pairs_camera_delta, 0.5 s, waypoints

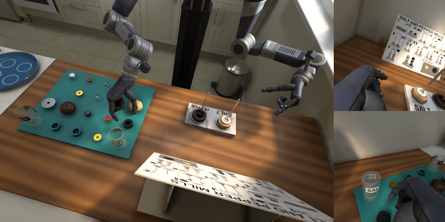R -152 13 629, 15 85 50, -88 35 -32, 34, tips 15 13 124, 15 80 126, 6 44 74, -10 40 66, -22 39 60. L 419 -39 692, -89 33 30, -11 -82 57, 72, tips 15 12 123, 15 -106 124, 6 -44 74, -10 -40 66, -22 -39 59. Base. Camera 1463, 7 -57 -82

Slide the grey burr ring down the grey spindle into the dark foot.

R: position x=-2 y=+30 z=+42 rotation rx=-0.1 ry=+0.1 rz=+0.1 grip=+1 thumb thumb_x=+0 thumb_y=+0 thumb_z=+0 index index_x=+0 index_y=+0 index_z=+0 middle middle_x=+0 middle_y=+0 middle_z=+0 ring ring_x=+0 ring_y=+0 ring_z=+0 little little_x=+0 little_y=+0 little_z=+0 | L: position x=+0 y=+0 z=+0 grip=-1 thumb thumb_x=+0 thumb_y=+0 thumb_z=+0 index index_x=+0 index_y=+0 index_z=+0 middle middle_x=+0 middle_y=+0 middle_z=+0 ring ring_x=+0 ring_y=+0 ring_z=+0 little little_x=+0 little_y=+0 little_z=+1 | base forward=+0 left=+0 turn_left=+0.0
